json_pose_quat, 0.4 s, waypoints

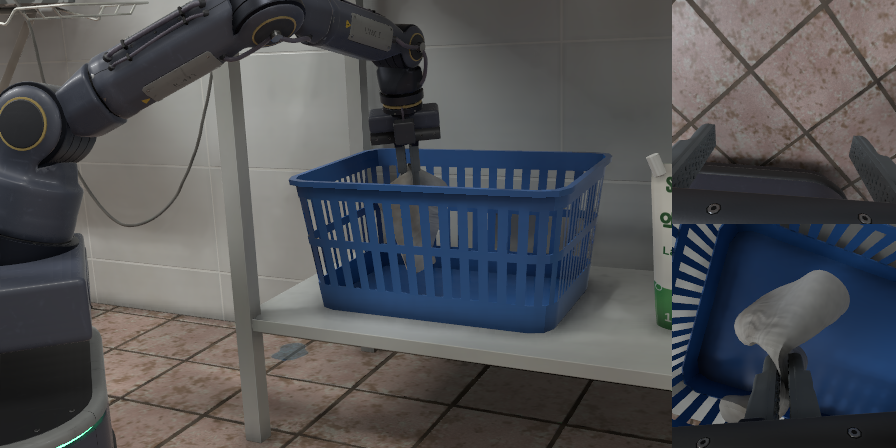R 161 -758 419, 16 -12 -98, -37 -93 5, 7. L 442 -48 307, 0 0 -100, 0 -100 0, 110. Camera -1184 -254 689, 94 -26 -23, -28 -96 -6
{"right": {"position": [0.161, -0.758, 0.419], "rotation": [0.045, 0.977, -0.186, 0.091], "gripper": 0.007}, "left": {"position": [0.442, -0.048, 0.307], "rotation": [0.001, -1.000, 0.000, 0.001], "gripper": 0.110}}

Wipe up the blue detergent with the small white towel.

{"right": {"position": [0.170, -0.717, 0.490], "rotation": [0.108, 0.958, -0.143, 0.223], "gripper": 0.008}, "left": {"rotation": [0.000, -1.000, 0.000, 0.000]}}
